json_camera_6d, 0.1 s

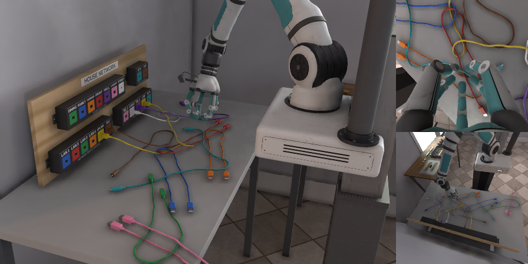R 5 -57 1603, -21 97 9, 46 2 89, 31, tips 0 -23 147, 22 -7 147, 14 19 146, -14 19 146, -22 -7 147. Base. Camera 707, 3 -91 -41
{"arm": {"position": [0.005, -0.057, 1.603], "rotation": [-0.864, -0.227, 0.449, 0.458, 0.015, 0.889], "gripper": 0.031, "thumb": [0.000, -0.023, 0.147], "index": [0.022, -0.007, 0.147], "middle": [0.014, 0.019, 0.146], "ring": [-0.014, 0.019, 0.146], "little": [-0.022, -0.007, 0.147]}, "base": [0.000, 0.000, 0.000]}

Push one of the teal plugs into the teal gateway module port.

{"arm": {"position": [-0.001, -0.063, 1.622], "rotation": [-0.666, -0.329, 0.669, 0.694, 0.056, 0.718], "gripper": 0.031, "thumb": [0.000, -0.023, 0.147], "index": [0.022, -0.007, 0.147], "middle": [0.014, 0.019, 0.146], "ring": [-0.014, 0.019, 0.146], "little": [-0.022, -0.007, 0.147]}, "base": [0.000, 0.000, 0.000]}
